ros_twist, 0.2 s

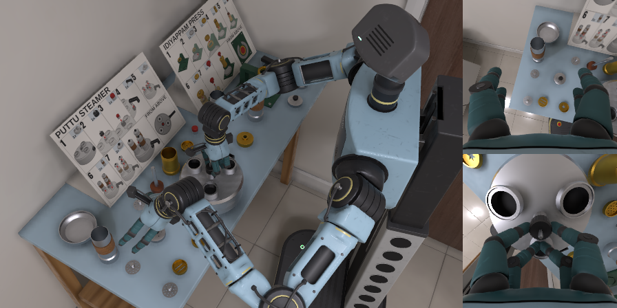R 453 19 886, 0 0 -100, 67 -74 0, 24, tips 18 -19 130, 19 21 130, -19 5 131, -19 -4 131. L 554 322 1012, 58 -2 -82, -4 -100 0, 112, tips 19 66 131, 19 -66 131, -19 -66 131, -19 66 131. Base. Camera 187 819 2022, 16 -59 -79, -96 -26 0

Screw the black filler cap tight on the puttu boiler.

right_twist: {linear: {x: -0.010, y: 0.031, z: 0.000}, angular: {x: 0.00, y: -0.01, z: -1.82}}
right_gripper: {position: 0.009}
right_thumb: {thumb_x: 0.000, thumb_y: 0.000, thumb_z: 0.000}
right_index: {index_x: 0.000, index_y: 0.000, index_z: 0.000}
right_middle: {middle_x: 0.000, middle_y: 0.000, middle_z: 0.000}
right_ring: {ring_x: 0.000, ring_y: 0.000, ring_z: 0.000}
left_twist: {linear: {x: 0.000, y: 0.002, z: -0.001}, angular: {x: 0.00, y: 0.00, z: 0.00}}
left_gripper: {position: 0.112}
left_thumb: {thumb_x: 0.000, thumb_y: 0.000, thumb_z: 0.000}
left_index: {index_x: 0.000, index_y: 0.000, index_z: 0.000}
left_middle: {middle_x: 0.000, middle_y: 0.000, middle_z: 0.000}
left_ring: {ring_x: 0.000, ring_y: 0.000, ring_z: 0.000}
cmd_vel: {linear: {x: 0.000, y: 0.000}, angular: {z: 0.00}}
